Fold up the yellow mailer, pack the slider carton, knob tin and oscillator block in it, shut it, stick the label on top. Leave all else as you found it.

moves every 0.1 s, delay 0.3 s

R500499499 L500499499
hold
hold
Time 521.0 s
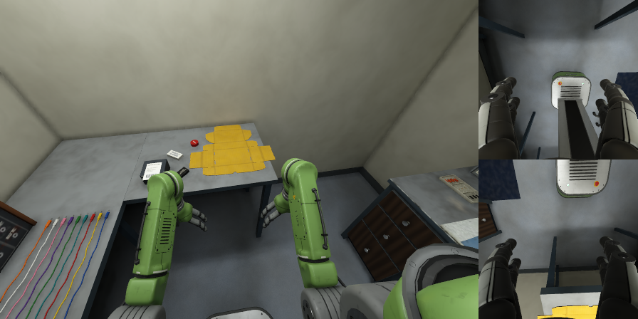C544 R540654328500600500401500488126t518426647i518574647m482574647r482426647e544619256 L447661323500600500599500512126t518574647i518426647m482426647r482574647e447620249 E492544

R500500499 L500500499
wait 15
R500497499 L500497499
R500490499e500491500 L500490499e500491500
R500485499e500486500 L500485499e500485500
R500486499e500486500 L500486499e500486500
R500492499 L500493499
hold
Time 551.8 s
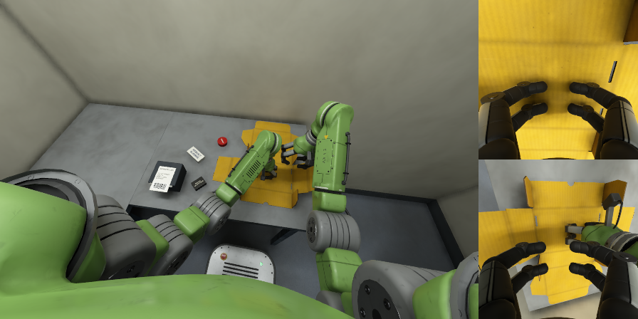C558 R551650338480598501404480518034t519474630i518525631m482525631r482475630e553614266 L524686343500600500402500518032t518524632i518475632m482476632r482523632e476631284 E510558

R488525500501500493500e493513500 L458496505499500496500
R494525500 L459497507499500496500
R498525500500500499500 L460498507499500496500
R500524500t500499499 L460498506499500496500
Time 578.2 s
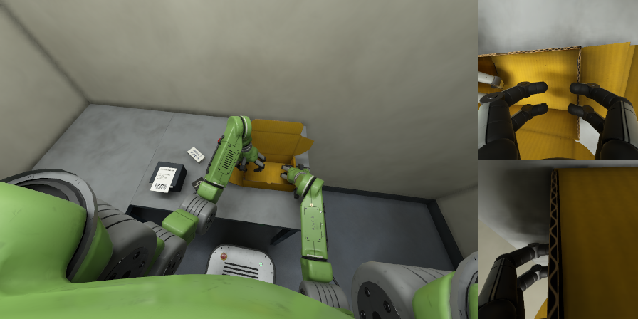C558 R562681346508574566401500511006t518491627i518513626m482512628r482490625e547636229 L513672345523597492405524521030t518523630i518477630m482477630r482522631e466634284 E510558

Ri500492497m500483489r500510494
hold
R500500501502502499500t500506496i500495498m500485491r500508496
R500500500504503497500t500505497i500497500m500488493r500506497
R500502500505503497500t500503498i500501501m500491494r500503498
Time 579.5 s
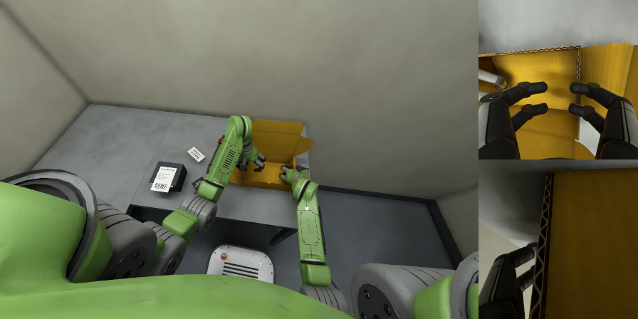C558 R562682347513570571401504515010t518491628i518517629m482512629r482490627e548636227 L513672346523597492405524522029t519523630i518477630m482477630r482524631e467633285 E510558

Lt500507505
Rt500502500 Lr500505503
Rm500496499 L499512498t500508505
R500513499 L498500498r500504503
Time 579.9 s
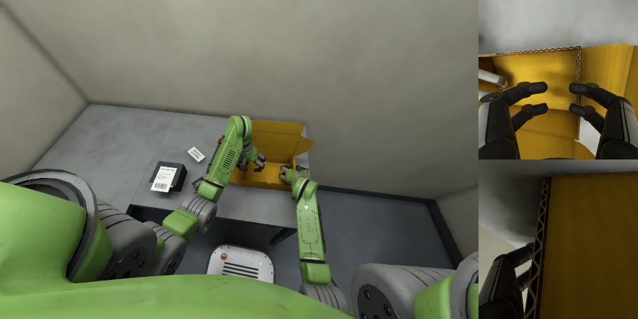C558 R562683347513571569401504515010t518490629i518516628m482512629r482488628e548636228 L513672346523597492405524522028t518522630i518477630m482477630r482525631e467633285 E510558

R499510499504501500500 L497484498499499498500
R499509499 L495466499500495498500r500499499
L490453500502492499500t500498499r500495497
R499509498 L475463501502493498500t500495497
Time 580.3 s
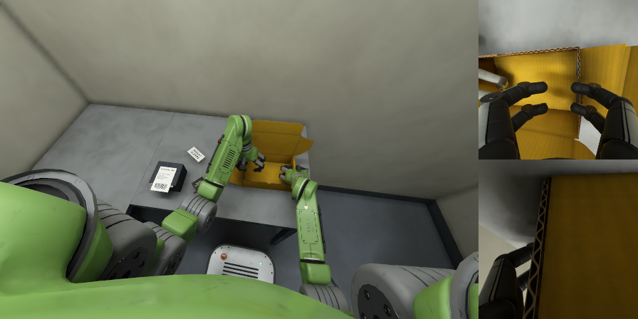C558 R562682347513571569401504514009t518490629i518515628m482511629r482488628e548636227 L512671345523597491405524521034t518527633i518477630m482477630r482528634e466633285 E510558

L460481505501496496500t500494496r500496498
L451498509499498493500
L447508510498499492500t500498499
L446512510498500493500
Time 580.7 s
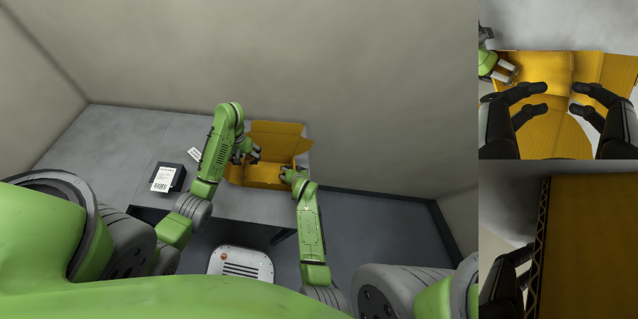C558 R561682346513571570401504514009t518490629i518515628m482511629r482488629e547636226 L507656345525597496404526514034t518527633i518477630m482477630r482525632e464628283 E510558

L448514509499500493500
L456523508499500492500
L467533506499500491500
L485539503499500491500
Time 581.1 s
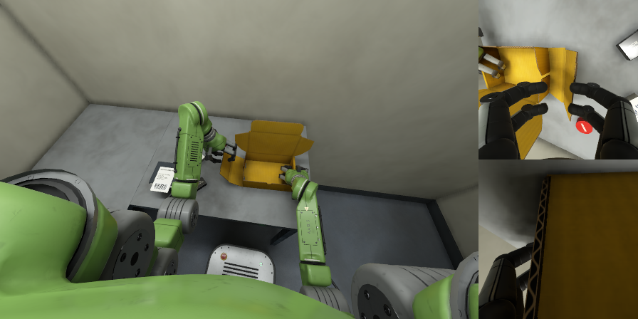C558 R562682346513571570401504514010t518489630i518515628m482511629r482488629e548636226 L485657349536593495408537512030t518523631i518477630m482477630r482523631e454628282 E510558

L502538500499499493500
L517521498500499496500
L529500496
L534489495501500502500
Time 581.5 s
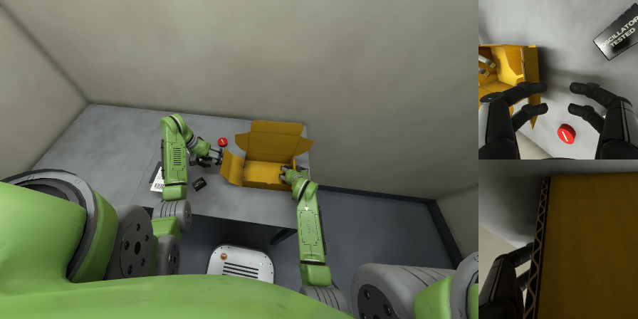C558 R562682346513571570401504514010t518489630i518515628m482511629r482488629e548636226 L471672351550586493415551511030t518523631i518477630m482477630r482523631e448634282 E510558

L535487496500500504500i500500501
L535489496500500504500m500499501
L535490496501500504500
L536496495500500505500
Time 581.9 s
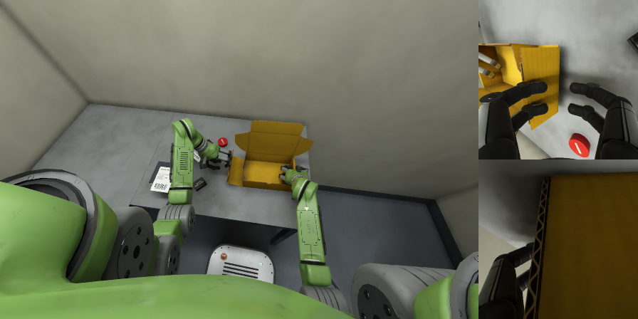C558 R562682346513571570401504514010t518489630i518515628m482511630r482488629e548636226 L483672350551586494415552510030t518523631i518477630m482477630r482523631e451637279 E510558

L536501496501500507500
L532507496501500510500
L526511497502500513500
L518518499508500513500t500503503r500502502
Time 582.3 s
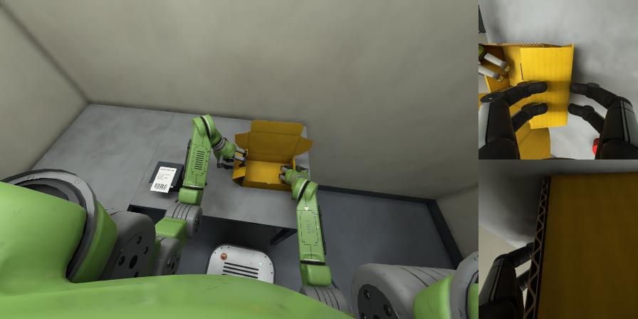C558 R562682346513571570401504514010t518489630i518515628m482511630r482488629e548636226 L499669348544589494411545511030t518523631i518477631m482477631r482523631e456637280 E510558

L509522501515499512500r500505505
L503525503520498511500t500508508i500501500r500508507
L502526504524498510500t500511513r500503502
L501526505526497507500t500512515r500500499
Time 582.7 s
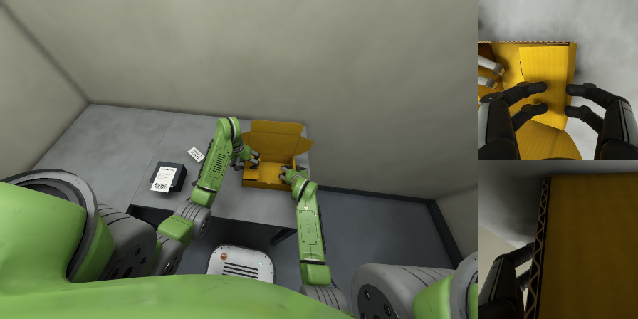C558 R562682347513571570401504514010t518489630i518515628m482511630r482488629e548636227 L508671348527596504404526514024t518516623i518476631m482476631r482519628e462636281 E510558

R500510500 L502529506527496505500t500517521
L502533507527496504500t500520524
R501503505499500500500 L501503505499500500500t500522528
L502503504490501499500t500523530
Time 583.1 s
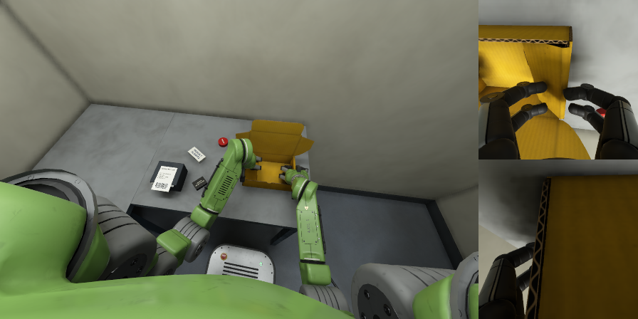C558 R562682348513570570401504514010t518489630i518515628m482510630r482487629e548637229 L508673352514591540402508516021t518514613i518477631m482476631r482524631e461641270 E510558

Lt499517518
L500504501t500496497
Lt500488491r500501502
Lt501489492r500501503
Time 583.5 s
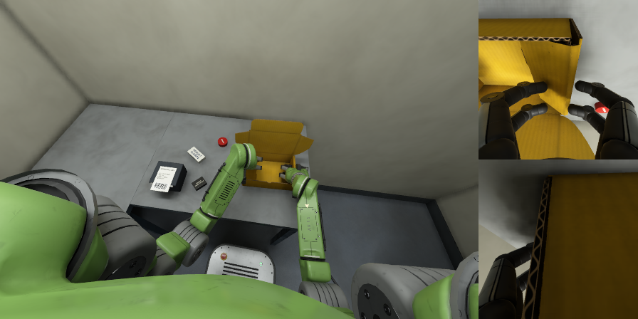C558 R562682347512572569401504514010t518489630i518515628m482511629r482488629e548636228 L508672351511589544401505516042t518535639i518477630m482476631r482522629e459642264 E510558

Lt500494495r500501502
Lt500497498
hold
Lt500497499
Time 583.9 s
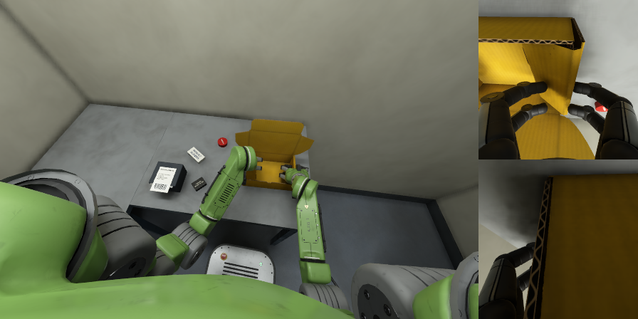C558 R562682347513571569401504514010t518489630i518515628m482511629r482488629e548636227 L508672351512588546401505515033t518526633i518477631m482476631r482523630e459642263 E510558

Lt500497498r500502502
hold
Lt500497498
R500505498502501500500 L497503499500496500500
R499509496504502500500 L494505500500489500500i500502499
R499511495505503500500 L494508501502487500500r500504503
